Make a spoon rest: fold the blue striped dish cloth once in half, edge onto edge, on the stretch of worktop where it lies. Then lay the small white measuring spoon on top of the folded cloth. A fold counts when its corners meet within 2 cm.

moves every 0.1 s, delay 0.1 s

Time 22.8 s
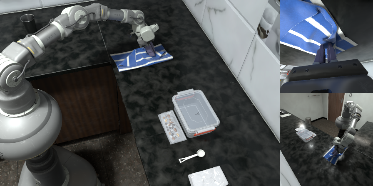C551 R524768539541590483529505596012e436684502

R502500505
R502500505500500500503
R501500505
R501500503
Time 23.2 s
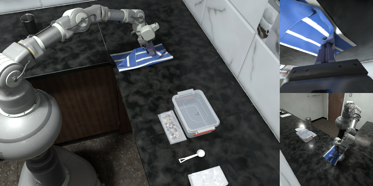C551 R524768541541590483529505596005e437687502

hold
hold
R500500500
R500500500500500500495
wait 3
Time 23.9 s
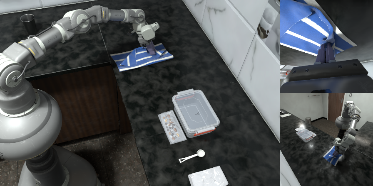C551 R524768541541590483529505596007e438688501

hold
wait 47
R500498500
R500496500500500500515
hold
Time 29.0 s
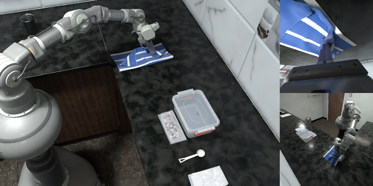C551 R524768541541590483529505596000e438688501

hold
hold
hold
hold
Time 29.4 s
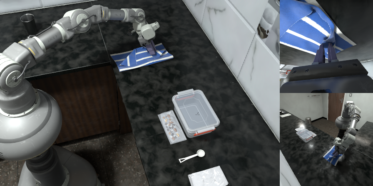C551 R524767541541590483529505596015e438687501

R500498499500500500515
R499491497
R498482494
R497474493
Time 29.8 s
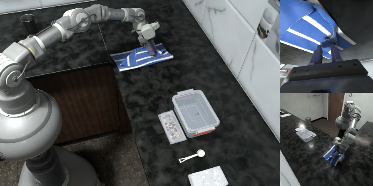C551 R524765540541590483529505596030e437684502

R497474492
R498481495
hold
hold
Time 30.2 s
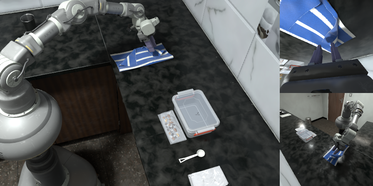C551 R524758538541590483529505596030e435676502

hold
R500507502499500497500
R500514505499501494500
R499520508499501492500
R500521507499501492500
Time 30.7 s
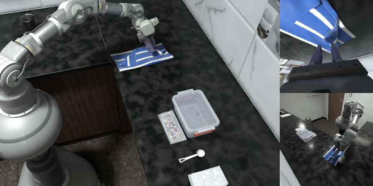C551 R524760539543588482530505595030e434678503

R499519504
R500516502
R499510501
hold
